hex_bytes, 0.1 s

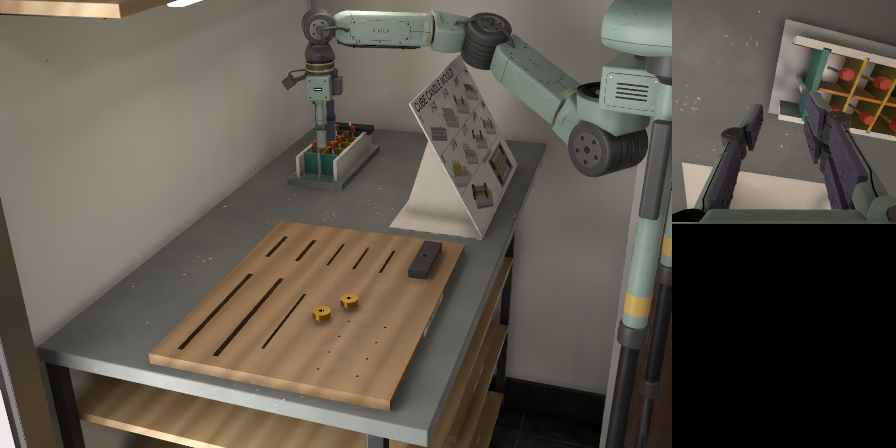R -46 569 1702, 1 100 0, 15 0 99, 42. Base. Camera 690, -1 42 91, 100 3 0

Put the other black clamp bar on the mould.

800800800800800800A706F48858B7
